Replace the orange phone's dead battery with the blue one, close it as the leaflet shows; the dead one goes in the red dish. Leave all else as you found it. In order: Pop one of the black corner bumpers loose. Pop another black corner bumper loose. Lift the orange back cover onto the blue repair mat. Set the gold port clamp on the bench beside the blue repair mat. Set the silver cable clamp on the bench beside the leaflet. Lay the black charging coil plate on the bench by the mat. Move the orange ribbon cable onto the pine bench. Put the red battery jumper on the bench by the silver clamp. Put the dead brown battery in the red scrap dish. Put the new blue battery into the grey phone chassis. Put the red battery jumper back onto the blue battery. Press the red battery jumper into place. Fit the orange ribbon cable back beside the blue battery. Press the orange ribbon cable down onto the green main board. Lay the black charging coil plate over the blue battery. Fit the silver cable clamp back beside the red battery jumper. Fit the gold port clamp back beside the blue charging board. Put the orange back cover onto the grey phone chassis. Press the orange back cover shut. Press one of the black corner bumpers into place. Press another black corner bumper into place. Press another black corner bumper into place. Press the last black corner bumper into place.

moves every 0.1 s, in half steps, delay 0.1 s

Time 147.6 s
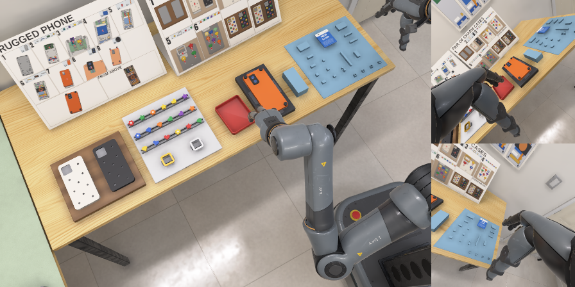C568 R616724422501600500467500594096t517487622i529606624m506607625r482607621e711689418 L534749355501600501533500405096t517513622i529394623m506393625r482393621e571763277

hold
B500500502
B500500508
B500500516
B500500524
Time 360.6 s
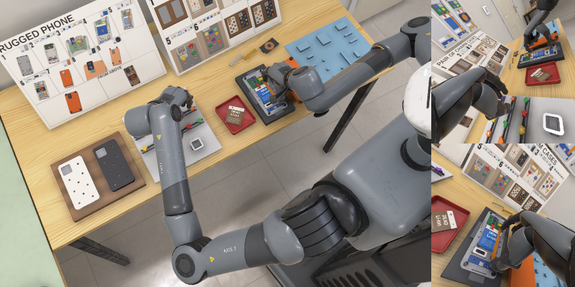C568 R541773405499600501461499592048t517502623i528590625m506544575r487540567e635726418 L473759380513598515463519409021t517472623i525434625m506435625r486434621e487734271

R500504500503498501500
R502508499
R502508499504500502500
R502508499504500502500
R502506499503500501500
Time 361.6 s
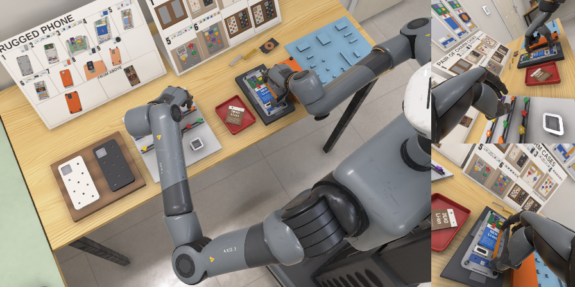C568 R541775405498600504460496592048t517502623i528590625m506544575r487540567e635727417 L473759380513598515463519409021t517472623i525434625m506435625r486434621e487734271

R497502499
hold
hold
hold
R500500500t501500500
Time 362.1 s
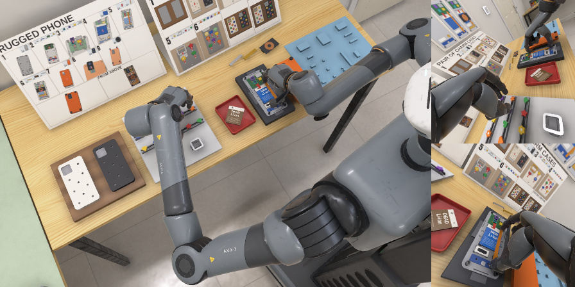C568 R540775405498600504460496592049t516502623i528590625m506544575r487540567e635727417 L474759380513598515463519409021t517472623i525434625m506435625r486434621e487734271

R502496499t502500500
R504496502
R505500504
R504504502t499500500
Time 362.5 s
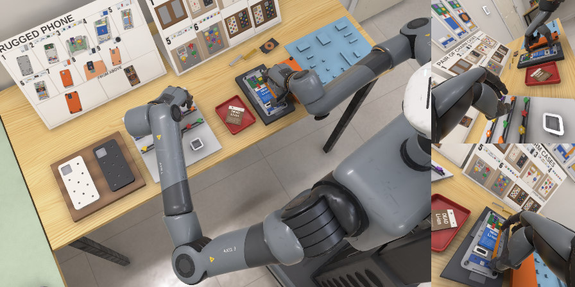C568 R541775405498600504460496592048t518502623i528590625m506544575r487540567e635727417 L473759380513598515463519409021t517472623i525434625m506435625r486434621e487734271

R503506501
R500504500
R499502498
R498502497
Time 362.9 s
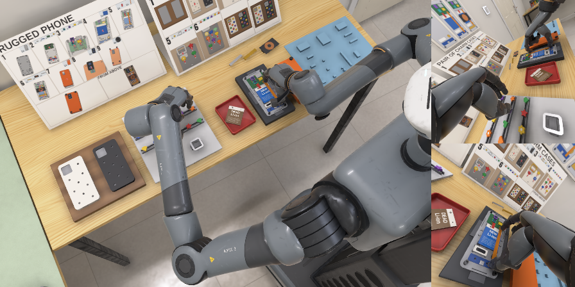C568 R541775405498600504460496592048t517502623i528590625m506544575r487540567e635727417 L473759380513598515463519409021t517472623i525434625m506435625r486434621e487734271

R496504498
hold
R496502498
hold
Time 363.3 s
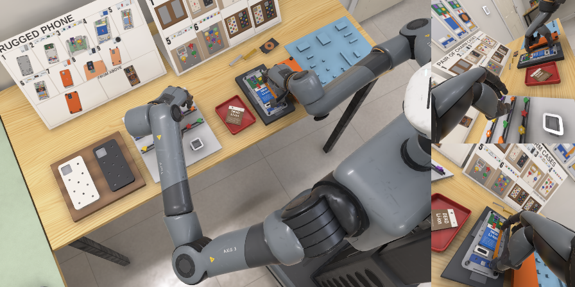C568 R540775405498600504460496592048t516502623i528590625m506544575r487540567e635727417 L474759380513598515463519409021t517472623i525434625m506435625r486434621e487734271

Rt501499501
hold
hold
R502498499t502500500
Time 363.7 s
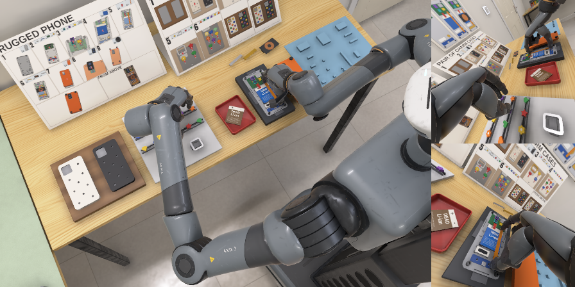C568 R540775405498600504460496592048t516502624i528590625m506544575r487540567e634727417 L474759380513598515463519409021t517472623i525434625m506435625r486434621e487734271

R503496501
R501492502497500499500
R502490503493500497500
Rt499500500
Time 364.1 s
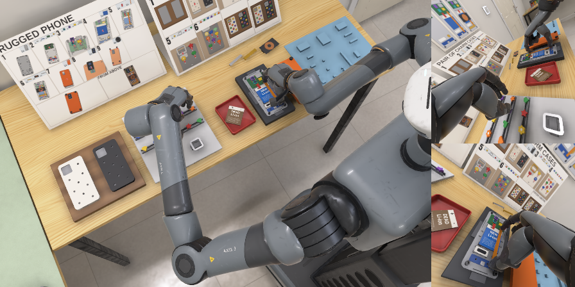C568 R541774405499600501460498592049t518502624i528590625m506544575r487540567e635727417 L473759380513598515463519409021t517472623i525434625m506435625r486434621e487734271

hold
R500498500
hold
R500498500500498500500
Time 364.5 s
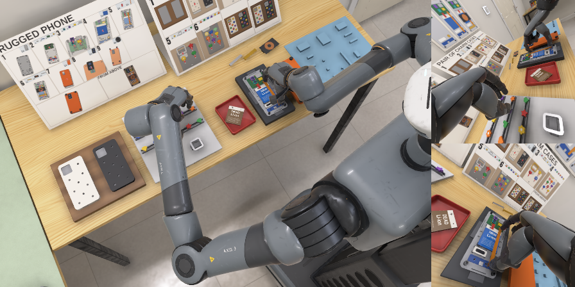C568 R541773405500600501460499592049t517502624i528590625m506544575r487540567e635726418 L473759380513598515463519409021t517472623i525434625m506435625r486434621e487734271

R496492501500490500500
R492484503500480500500e510476512
R492480503500474500500
R492482503500474500500
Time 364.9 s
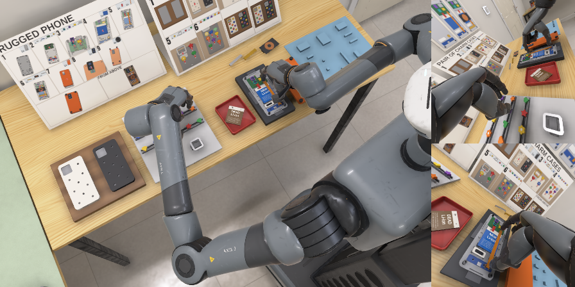C568 R539770405500600501449499586049t517502624i528590625m506544575r487540567e637722419 L473759380513598515463519409021t517472623i525434625m506435625r486434621e487734271

R496490501500484500500
R498496501
hold
hold
hold
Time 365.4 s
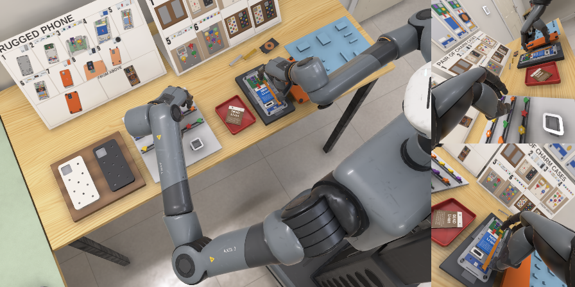C568 R539769406500600501443499582049t517502624i528590625m506544575r487540567e638721420 L473759380513598515463519409021t517472623i525434625m506435625r486434621e487734271

Rt500498499i500503500m500500504
Rt500494500i501508501m500505523
Rt500489499i501509500m500529543
Rt500488498i501509498m500552542
Rt500491498i501508498m500555524
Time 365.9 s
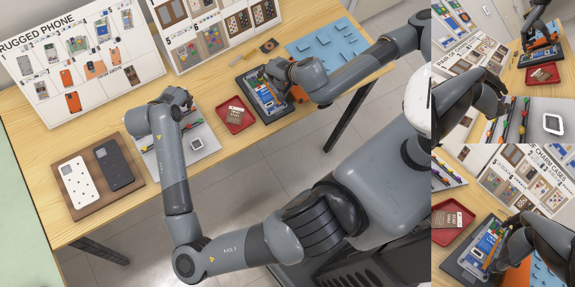C568 R539769406500600501443499582077t517492623i528600625m506570618r487540567e638721420 L473759380513598515463519409021t517472623i525434625m506435625r486434621e487734271

Rm500533506
Rm500516500
hold
Rt500506502i499495501m500498500
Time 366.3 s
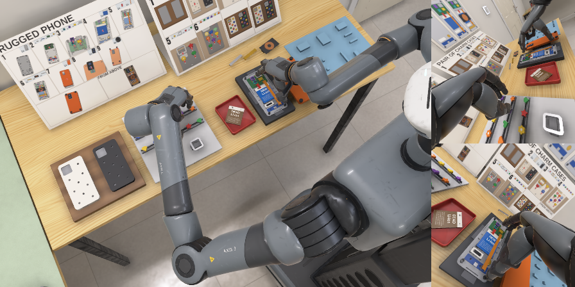C568 R539769406500600501443499582096t516487622i529606623m506606625r487540567e638721420 L473759380513598515463519409021t517472623i525434625m506435625r486434621e487734271

R497502499499496503500t500510503i499494502m500497500
R494508499496494505500t500505502i500496501m500499500
R494512499496494505500m500500499
R496512498496492505500t500509502i500495501m500495500r500500498
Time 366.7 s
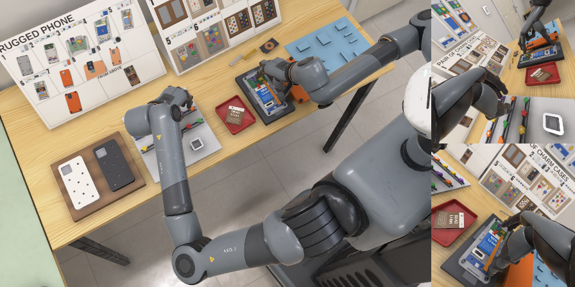C568 R538771405497600499440499580092t516493624i528600625m506603625r487540567e639721420 L473759380513598515463519409021t517472623i525434625m506435625r486434621e487734271

R496508498t501521503i499489502m500488501r500500497
Rt501530502i499485502m500485501r500500497
Rt500490498i500505499m500503500r500500502
hold
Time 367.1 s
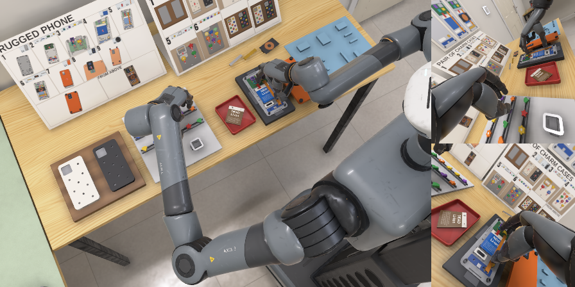C568 R537772405496600498438499578057t517516627i527588627m506590625r487540564e640721420 L473759380513598515463519409021t517472623i525434625m506435625r486434621e487734271

Rt500479497r500500502
hold
hold
R502502499502500503500
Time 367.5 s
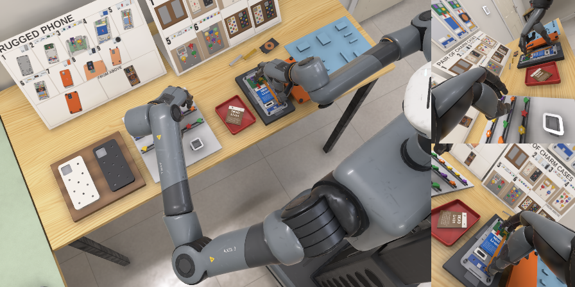C568 R537772405496600498438499578091t517493624i528600625m506600625r487540567e640721420 L473759380513598515463519409021t517472623i525434625m506435625r486434621e487734271

R502506499503500505500
R502506499502500503500
R501504502502500503500
R500504500
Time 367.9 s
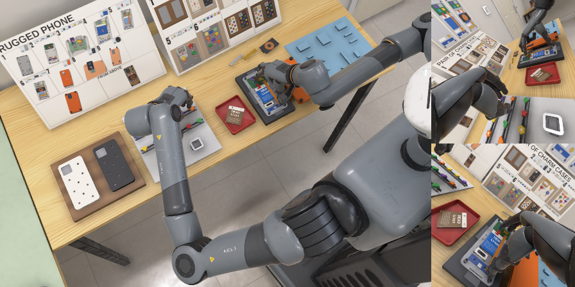C568 R537773405492600500438495578091t517493624i528600625m506601625r487540567e641722419 L473759380513598515463519409021t517472623i525434625m506435625r486434621e487734271

R502504499
hold
R500500500
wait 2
R500502500503500501500
